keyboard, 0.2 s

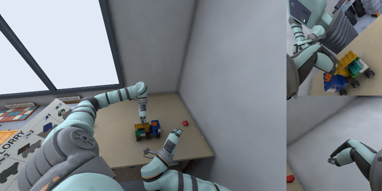R 142 423 239, 63 43 65, 30 -90 31, 0, tips 13 31 105, 14 47 106, 5 36 62. L -28 492 349, 1 99 -13, -14 13 98, 0, tips 22 -42 72, 14 -46 106, 5 -37 68. Base. Head 40 35. Camera 622, -3 63 78, 100 5 0

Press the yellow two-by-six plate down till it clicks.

L> thumb 0 -1 -1 index 0 2 -1 middle 0 0 -5
